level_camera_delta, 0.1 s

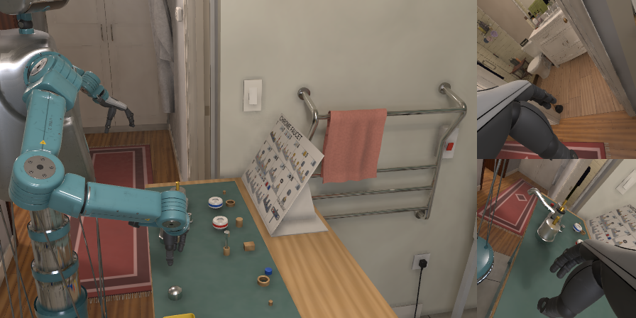R -153 692 995, -9 100 3, 16 -1 99, 45, tips 15 17 124, 24 77 126, 6 78 125. L -467 617 1753, 0 100 0, -71 0 -71, 96, tips 15 12 123, 21 -106 124, 4 -106 125. Base. Camera 780, 1 39 92, 100 -2 0

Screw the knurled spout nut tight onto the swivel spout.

R507516452498485492503t500498500i500502500m500501500 L500500500 B500500500
